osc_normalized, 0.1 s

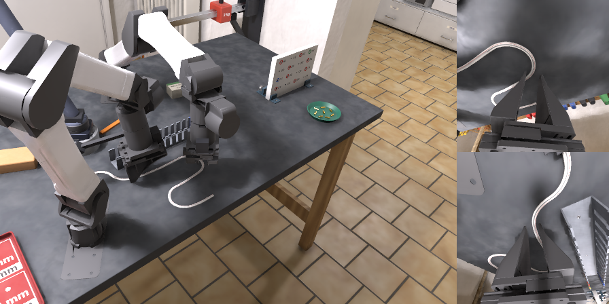R 140 -140 813, 15 3 -99, -29 96 -2, 20. L 318 -104 825, 2 -11 -99, 99 -12 3, 22. Camera 236 -794 1450, 16 75 -65, 99 -14 8

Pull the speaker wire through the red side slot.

[0.000, 0.000, 0.000, 0.000, 0.000, 0.000, 0.45, -0.003, 0.005, -0.019, 0.007, 0.004, -0.003, 0.40]
